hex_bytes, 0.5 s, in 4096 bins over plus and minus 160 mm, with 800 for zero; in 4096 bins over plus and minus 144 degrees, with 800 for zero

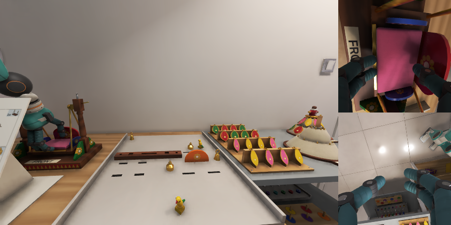R 466 -42 -207, 0 100 2, -100 0 9, 29, tips 0 -24 145, 12 23 146, -12 23 147. L -464 204 427, -2 93 36, -7 -36 93, 57, tips 0 38 146, 12 -36 147, -12 -37 147. Base. Head 46 11. Camera 285, 0 20 98, 100 0 0

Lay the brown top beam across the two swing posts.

800800800800800800C388008008008008008008008008007FA8408178008008008D6800800800800800800800800800800800800800800
